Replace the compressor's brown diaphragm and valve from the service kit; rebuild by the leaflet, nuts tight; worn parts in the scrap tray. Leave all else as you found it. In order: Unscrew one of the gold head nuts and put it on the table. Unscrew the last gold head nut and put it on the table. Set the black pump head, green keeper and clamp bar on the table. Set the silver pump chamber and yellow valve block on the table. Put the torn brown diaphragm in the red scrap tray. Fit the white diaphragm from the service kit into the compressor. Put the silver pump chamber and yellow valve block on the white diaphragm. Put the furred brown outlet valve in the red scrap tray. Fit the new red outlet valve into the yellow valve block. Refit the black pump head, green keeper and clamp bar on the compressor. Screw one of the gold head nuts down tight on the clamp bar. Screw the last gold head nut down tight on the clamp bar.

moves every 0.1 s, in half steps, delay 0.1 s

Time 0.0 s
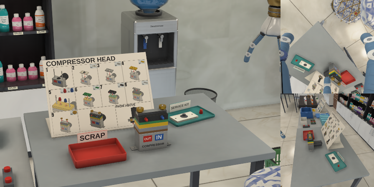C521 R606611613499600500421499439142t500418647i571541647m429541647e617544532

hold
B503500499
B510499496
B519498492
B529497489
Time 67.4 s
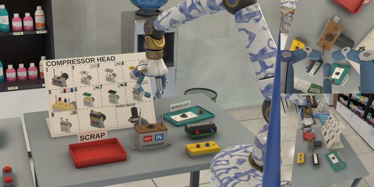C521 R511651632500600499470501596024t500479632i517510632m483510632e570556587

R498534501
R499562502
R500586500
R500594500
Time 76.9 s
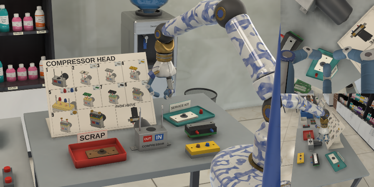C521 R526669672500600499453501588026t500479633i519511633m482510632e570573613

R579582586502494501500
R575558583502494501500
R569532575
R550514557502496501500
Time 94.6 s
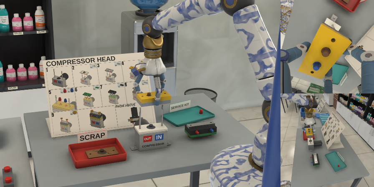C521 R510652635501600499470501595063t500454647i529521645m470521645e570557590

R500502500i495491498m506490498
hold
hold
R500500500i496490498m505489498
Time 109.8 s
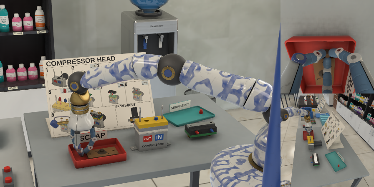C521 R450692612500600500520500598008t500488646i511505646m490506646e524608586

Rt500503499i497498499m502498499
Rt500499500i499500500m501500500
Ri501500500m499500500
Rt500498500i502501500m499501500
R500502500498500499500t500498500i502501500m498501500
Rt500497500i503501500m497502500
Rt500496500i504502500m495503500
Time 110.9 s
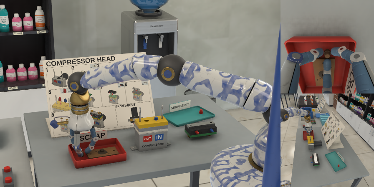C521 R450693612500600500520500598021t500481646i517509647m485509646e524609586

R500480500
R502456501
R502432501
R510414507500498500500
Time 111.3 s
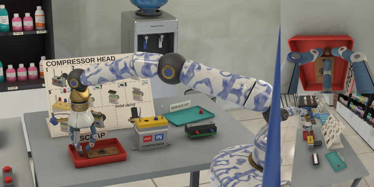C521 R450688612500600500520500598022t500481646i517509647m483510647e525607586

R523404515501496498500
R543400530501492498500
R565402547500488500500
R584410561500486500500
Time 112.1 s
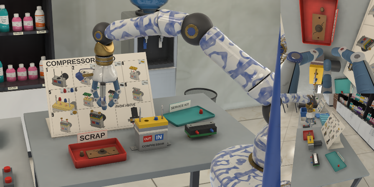C521 R472654628499600500507500600022t500481646i517509647m483510647e544577591

R592496569501484498500
R592498569499484498500
R591500571499484498500
R589500573501484498500
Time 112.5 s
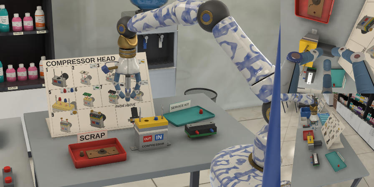C521 R491652643499600500494500600022t500481646i517509647m483510647e556569597

R589500573501484498500
R589500571501484498500
R589502571500484500500
R589512573500484500500
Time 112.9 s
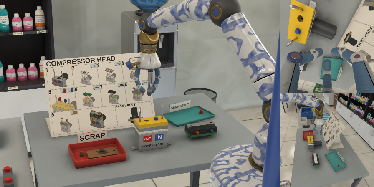C521 R510653658500600500482500598022t500481646i517509647m483510647e565567602

R586530574499484498500
R586556574499484498500
R586578574501484498500
R586592574502484501500
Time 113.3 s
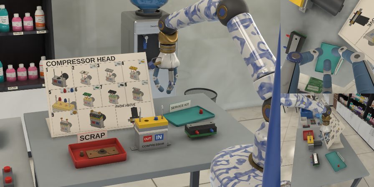C521 R528659673500600499471501596022t500481646i517509647m483510647e572570610

R586594576502484501500
R586582576500484500500
R586562576501484498500
R583538573502484499500
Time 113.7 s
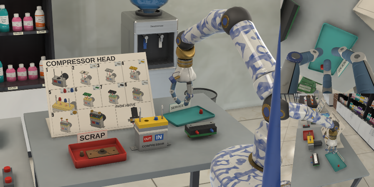C521 R546677689500600499460501591022t500481646i517509647m483510647e578581623

R579516570502486501500
R564502559502488501500
R544500540502492501500
R525500522502496499500
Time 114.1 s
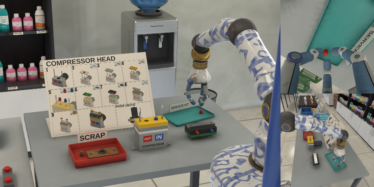C521 R562682703500600499450501587022t500481646i517509647m483510647e585592631

R510498509
hold
R500500500500500500500
R500500500
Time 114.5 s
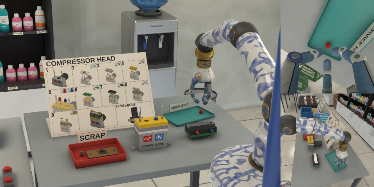C521 R565682706500600500449500586022t500481646i517509647m483510647e587594632

hold
hold
R498510501
R497522503
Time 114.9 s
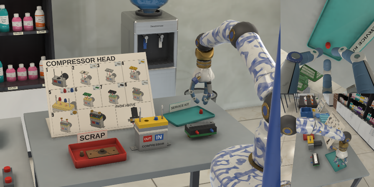C521 R565683707500600500449500586022t500481646i517509647m483510647e587594632

R497536503
R499544502
R500538500
R500524500
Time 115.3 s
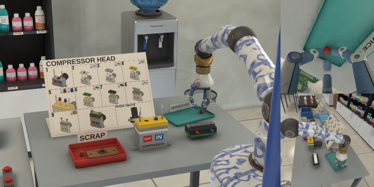C521 R565690707500600500449500586022t500481646i517509647m483510647e586598634

R500510500
R500504500500498500500
hold
hold
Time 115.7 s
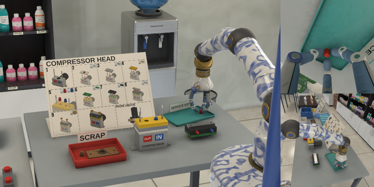C521 R565693707500600500448500585022t500481646i517509647m483510647e586600634

Rt500502500i497499500m503498500
Rt500505500i495497500m505497500
hold
Rt500505500i495497499m505497499
Rt500505500i495497499m505497499
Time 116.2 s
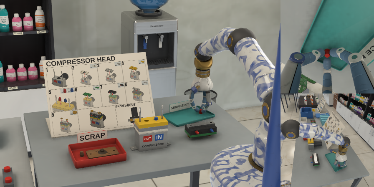C521 R565693707500600500448500585013t500486646i513507647m487507647e586600634

Rt500501500i499500500m505497500
Rt500501499i499499499m501499499
Rt500504498i494496497m505497497
Rt500506497i493495496m505497496
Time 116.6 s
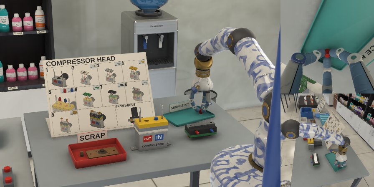C521 R565692707500600500448500585010t500486647i512507647m490506647e586600634

Rt500504498i494497497m504498497
Rm504498498
hold
hold
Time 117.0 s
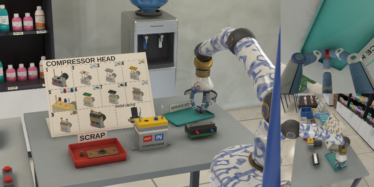C521 R565693707500600500448500585009t500487646i511507646m490506646e586600634

R500486500
R501466498
R499438498
R497416495500502500500
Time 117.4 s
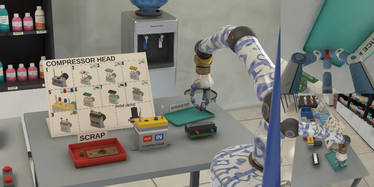C521 R565688707500600500448500585009t500487646i510507646m490506646e586598634

R487404481500504500500
R473400465500506500500t500504498i495495497m505497497e500434465
R453398442500510500500t500505498i494495497m506497497
R440400421498514499500
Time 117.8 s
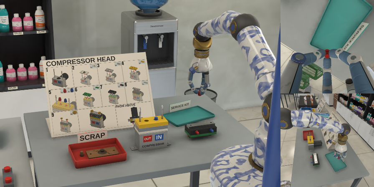C521 R561668702500600501451499587008t500487646i511506646m490506646e586586628

R429408408498514499500i493495496
R426424405498514501500
R426452407498516501500
R426478407498516499500
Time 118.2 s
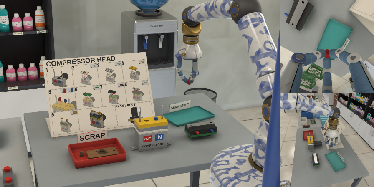C521 R547650683500600501460499592008t500487646i511506646m490506646e583569614

R426494407498516499500
R426498405499516502500
R428498407499516502500
R426498407498516501500
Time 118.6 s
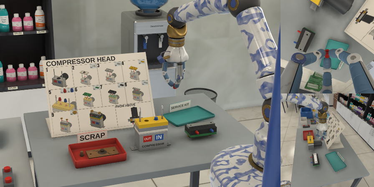C521 R531649664500600501471499596008t500487646i510506646m490506646e578561602

R426500407498516499500
R428500407500514500500
R429500410499514502500
R433500415499514502500
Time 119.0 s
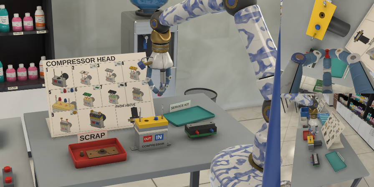C521 R514649642500600501483499599008t500487646i510506646m490506646e572557591

R449500435498512499500
R466498454498508499500
R484500478
R494502492499500502500
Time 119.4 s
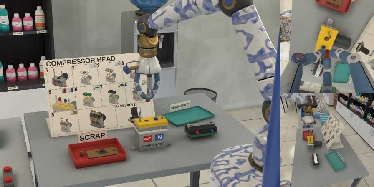C521 R506649632501600500489500599008t500487646i511506646m490506646e569557588

R498516499
R500534500
R499556502
R500568500
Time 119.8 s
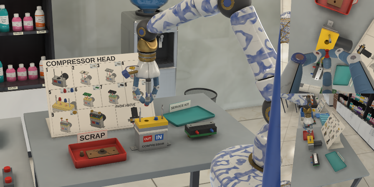C521 R506654631500600500489500599008t500487646i510506646m490506646e568558588

R500560500
R500538500
R500516500
hold
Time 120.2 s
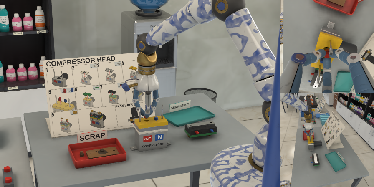C521 R506665631500600500489500599008t500487646i510506646m490506646e564561592

R502500499
hold
R500500500
R500504500
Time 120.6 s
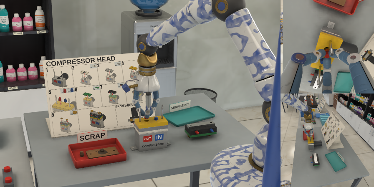C521 R506665631500600500489500599008t500487646i510506646m490506646e564561592

R501508498
R501510498
R500510500
R500510500
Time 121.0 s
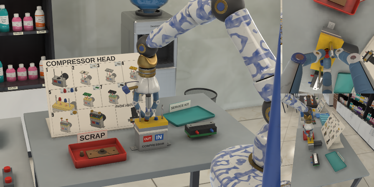C521 R506667631500600500489500599008t500487646i510506646m490506646e564561592

R500510500
R500508500
R500506500
R500504500
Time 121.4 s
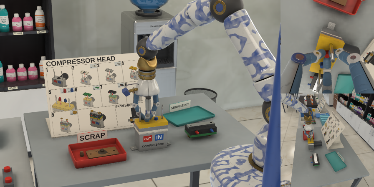C521 R506669631500600500489500599008t500487646i510506646m490506646e563562592

hold
hold
Rt500503499i497497498m503498499
Rt500500501i500500501m501500500
Rt500499500i501501500m499500500
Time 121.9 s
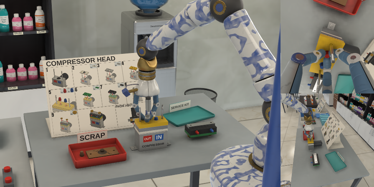C521 R506669631500600500489500599009t500487646i511506646m490506646e563562592

Rt500498500i501501500m499501500
Rt500497499i502501499m498501499
Rt500496500i503501500m497502500
Rt500492500i508504500m493504500
